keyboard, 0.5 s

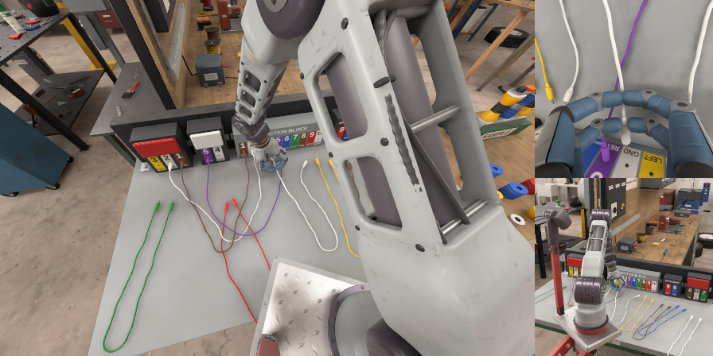R 33 557 445, 34 94 6, -92 34 -17, 0, tips 18 -7 131, 18 5 130, -18 11 129, -18 -10 129. Base. Head 16 55. Camera 594, 0 82 57, 100 0 0

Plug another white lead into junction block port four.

> a7 f1 w32 k1 e1 l1
